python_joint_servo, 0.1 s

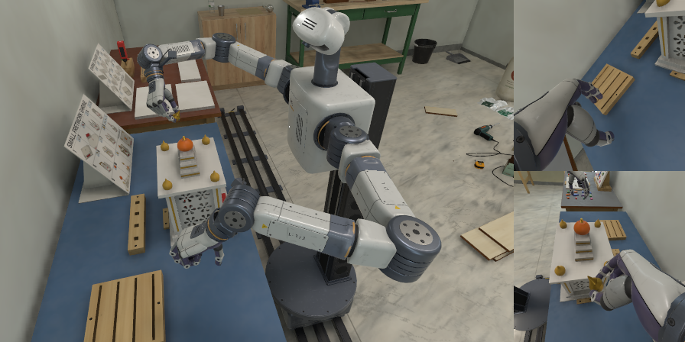R joints 107 52 -98 83 138 -80 -22, 516 -203 318, -45 16 -88, 46 89 -8, 11, tips 15 30 124, 15 66 125, 7 45 63, -10 42 56, -22 42 51. L joints 91 85 -81 113 88 -63 9, 499 380 248, 0 0 -100, -94 34 0, 67, tips 15 -6 124, 24 -88 126, 6 -88 125, -10 -40 66, -21 -39 60. Torso joints 686. Base. Camera 477 873 895, -18 -76 -63, -97 24 -1
right.servo_j([1.875, 0.906, -1.718, 1.455, 2.412, -1.389, -0.386])
right.gripper.move(0.011)
right.move_thumb(0.015, 0.030, 0.124)
right.move_index(0.015, 0.066, 0.125)
right.move_middle(0.007, 0.045, 0.063)
right.move_ring(-0.010, 0.042, 0.056)
right.move_little(-0.022, 0.042, 0.051)
left.servo_j([1.589, 1.488, -1.413, 1.979, 1.538, -1.092, 0.163])
left.gripper.move(0.067)
left.move_thumb(0.015, -0.006, 0.124)
left.move_index(0.024, -0.088, 0.126)
left.move_middle(0.006, -0.088, 0.125)
left.move_ring(-0.010, -0.040, 0.066)
left.move_little(-0.021, -0.039, 0.060)
torso.move(0.686)
base.move(0.000, 0.000, 0.000)

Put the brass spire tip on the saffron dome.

right.servo_j([1.881, 0.862, -1.718, 1.489, 2.487, -1.298, -0.181])
right.gripper.move(0.000)
right.move_thumb(0.017, 0.052, 0.116)
right.move_index(0.019, 0.042, 0.117)
right.move_middle(0.007, 0.044, 0.063)
left.servo_j([1.589, 1.489, -1.414, 1.980, 1.538, -1.091, 0.163])
left.move_middle(0.006, -0.089, 0.125)
